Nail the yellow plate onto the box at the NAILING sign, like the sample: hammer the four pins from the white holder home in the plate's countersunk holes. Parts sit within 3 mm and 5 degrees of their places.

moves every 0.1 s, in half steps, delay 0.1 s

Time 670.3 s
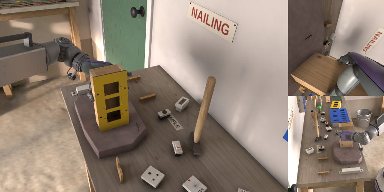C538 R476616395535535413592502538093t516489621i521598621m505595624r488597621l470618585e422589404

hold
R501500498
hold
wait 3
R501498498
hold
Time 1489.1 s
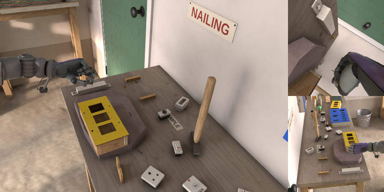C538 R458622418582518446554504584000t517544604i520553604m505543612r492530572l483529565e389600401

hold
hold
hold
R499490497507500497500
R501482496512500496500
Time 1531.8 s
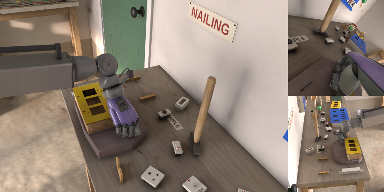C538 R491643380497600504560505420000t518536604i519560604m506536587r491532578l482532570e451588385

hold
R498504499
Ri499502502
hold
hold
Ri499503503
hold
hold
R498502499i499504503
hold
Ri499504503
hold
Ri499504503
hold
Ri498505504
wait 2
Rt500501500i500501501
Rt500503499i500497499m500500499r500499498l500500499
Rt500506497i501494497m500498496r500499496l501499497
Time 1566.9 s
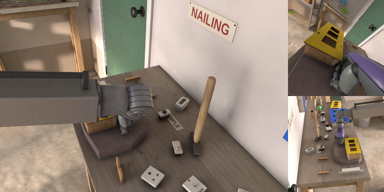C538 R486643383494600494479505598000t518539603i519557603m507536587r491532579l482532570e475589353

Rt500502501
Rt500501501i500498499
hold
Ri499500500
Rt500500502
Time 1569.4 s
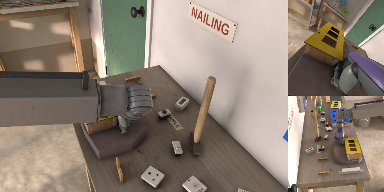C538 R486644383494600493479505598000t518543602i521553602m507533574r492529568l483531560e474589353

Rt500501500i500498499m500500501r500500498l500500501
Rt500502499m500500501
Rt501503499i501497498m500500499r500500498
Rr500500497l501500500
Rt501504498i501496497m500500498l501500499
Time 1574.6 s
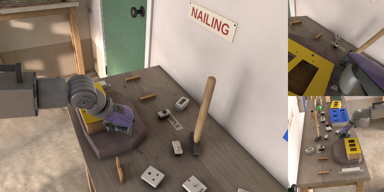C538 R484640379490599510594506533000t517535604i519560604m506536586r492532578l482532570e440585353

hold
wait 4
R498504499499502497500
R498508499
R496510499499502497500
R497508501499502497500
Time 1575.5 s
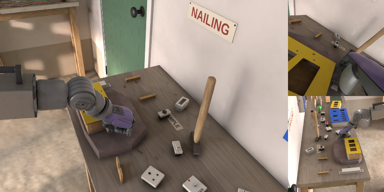C538 R484641379492599509594505532000t517535604i519560604m506536586r492532578l482532570e439586353

R498504499499502497500
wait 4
R498498499
hold
hold
R498500499
hold
hold
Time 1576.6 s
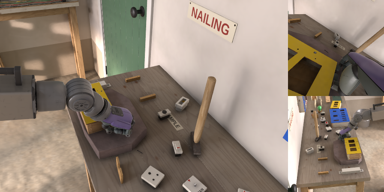C538 R484642379493599509595504531000t517535604i519560604m506536586r492532578l482532570e438587354

hold
R498500499
R498504499
R500506500
R501506498
hold
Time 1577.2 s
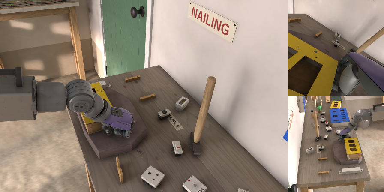C538 R484643379493599509595504531000t517535604i519560604m506536586r492532578l482532570e438588354

hold
hold
R498502499
hold
Ri499501501
hold
Ri499502501
hold
hold
R498504499t501500500
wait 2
Rt500501500i500501501
R499502497t500504498i501497499m500499499r500499498l501500499
Rt500509496i501493497m500498496r500499496l501499496
R498502499t501510495i502490495l502499496
Rt501508496m500498496r500499496l502499496
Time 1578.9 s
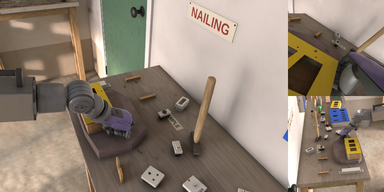C538 R484644379493599509595504531000t518539602i519557602m506535585r492531577l482532569e438589354

Rt499496503i499504503m500501503r500500502l500501502
Rt499495503m500502504l500500502
hold
Rt500497502i499502501r500500501l500501502
Ri499502501l500501502
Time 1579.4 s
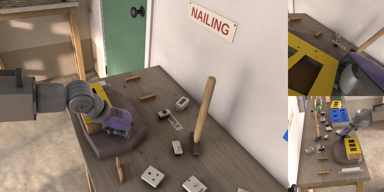C538 R483644379493599509595504531000t517540603i519556603m506536586r492531577l483531568e438589354

Ri499501501l500501503
Rt500502501i500497500
R499502497t500504501
Ri500496499
hold
Ri500498499
hold
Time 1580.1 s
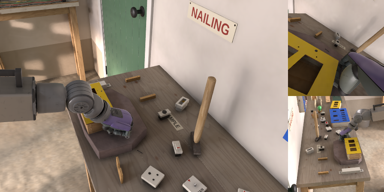C538 R483644379493599509595504531000t517542603i519554603m506536586r492531578l482532570e438589354

Rt500498500l500501500
Rt501501498i501495497m500499496r500499496l501500497
Rm500498496l501499496
R500502500t500502499m500498496r500499496
Rt500503499i501496498m500498496r500499496l501499496
Rm500498496r500499496l501500496
Rm500499496r500499496l501500496
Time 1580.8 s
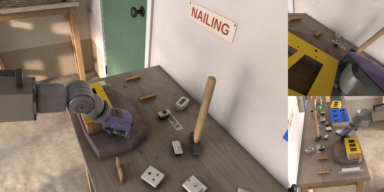C538 R484644379493599509595504531000t517541602i520552602m506534581r492530573l483531565e438589354

Rm500499496r500499496l501500496
R498502499m500499496r500499496l501500496
Rm500499496r500499496l501500496
Rm501499496r500499496l500500497
R501502498m500500497r500500497l500500499
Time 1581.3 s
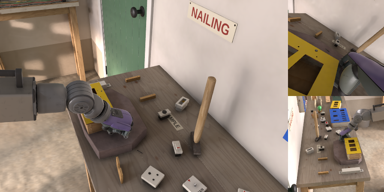C538 R483644379493599509595504531000t517542602i520552602m506532575r492528568l484531558e438589354

Rm500501499l500500501
Rr499501499l500500502
Rm500501501l500500503
hold
R504502498m500500501r500501499
R509502497
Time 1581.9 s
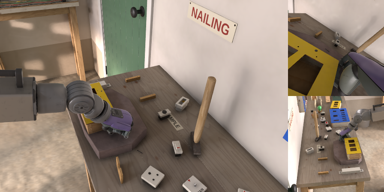C538 R484644379493599509595504531000t518541602i520552602m507533574r492529567l483531559e438589354

R514502497
R517502497t500503500
R517502497
R517502497
R517502497m500500499r500500498
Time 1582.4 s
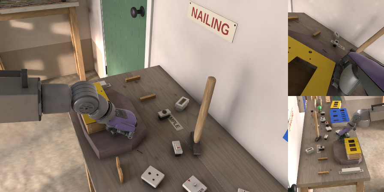C538 R487644378493599509595504531000t518541602i520552602m507533574r492529567l483531559e441589354

R517502497m500500498r500500497l501500499
R517502497m500500497r500500496
R514502497l501500498
Rm500500498
hold
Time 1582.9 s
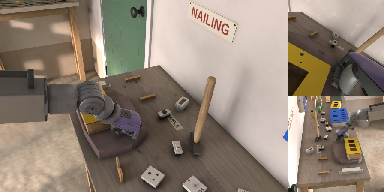C538 R490644378493599509595504531000t518541602i520552602m507533571r492529565l483531557e445589353

hold
R504502498500502500500m500500499
R510500499500508500500
R518500502500514500500t500504499
R523502505500520500500
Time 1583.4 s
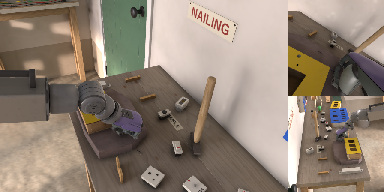C538 R491644378493599509596504528000t517541602i520552602m507533570r492529564l483531557e446589354

R524502507500526500500t501504499
R520500506500532500500
R514500504501538498500
R509500504501540498500
R507500504500542500500
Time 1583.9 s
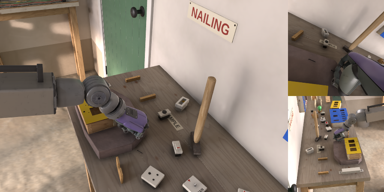C538 R496644379496599511600504503000t517542602i520552602m507533570r492529564l483531557e448589360

R507500504500542500500
R507500504500542500500t501503499
R503500502500542500500m500500501l500500501
R501500503500542500500
R499500502498542499500m500500502r499500499l501500502
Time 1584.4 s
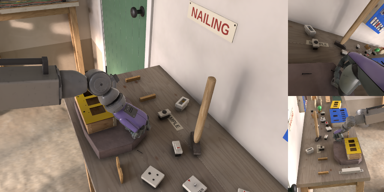C538 R497644380500599512595504468000t517542602i520552602m507533570r492529564l483531557e448589369

R499500502498542499500m500500503r499500500l501500503
R499500502500542500500r500500501
R499500502500540500500m500500502
R498500503500540500500l501500502
R496500502500542500500
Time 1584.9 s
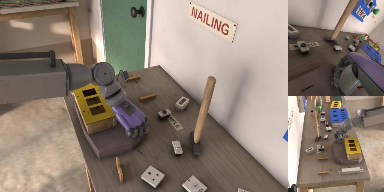C538 R497644381504599511578504438000t517542602i520552602m507533574r492529566l483531559e449589377

R496500502500542500500
R496500502500542500500
R496500502500542500500
R496500502500542500500m500500501
R494500501500542500500
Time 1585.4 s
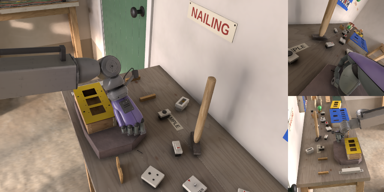C538 R497644382508599509552504415000t517542602i520552602m507533574r492529567l483531559e453589386

R493500503499542502500
R493500503499542502500
R495500504500542500500
R496500502500542500500
R496500502500540500500
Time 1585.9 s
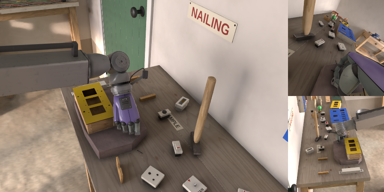C538 R496644382510599506519504402000t518542602i520552602m507533575r492529567l483531559e459590393

R496502502500534500500
R496500502500526500500
hold
hold
R498500499502502501500
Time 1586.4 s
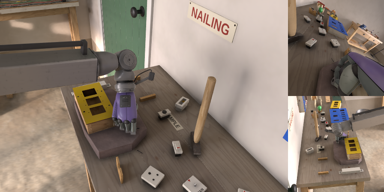C538 R495644383511599503498503400000t518542602i520552602m507533575r492529567l483531559e465590396

hold
hold
R498498499t500501500i500499499m500501504r499500503l500500502
Rt500499501i500502500m500502508l500499505
R500496500t500496502i499504501m500503508r500500503l500501508
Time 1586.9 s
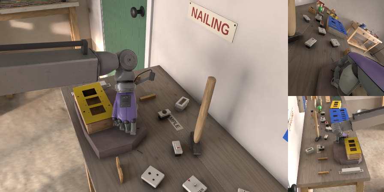C538 R495644383511599504497504400000t518542602i520553602m507533577r492529568l483530560e465590396

Rt500493502i499506501m500502507r500501503l500501506
Rt500493501i499506502m500502505r500501503
R499496497t500492501i499504501r499501503l500501502
Rt500494501i499503501r499501503l500501502
Rt500499501i499503501r500501503l500501502
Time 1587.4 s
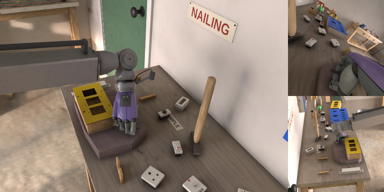C538 R495643383511599504497504400000t518533604i519559604m507536586r492530574l482531567e465589396

R499496497t500502500r500501503l501501502
Rt500504499i499502501l501501502
R499496497t500502499i500498500l501501502
R498496499t500504498i501494498m500499497r500499497l501500499
Rt501505497i502492496m500498496r500499496l501499496
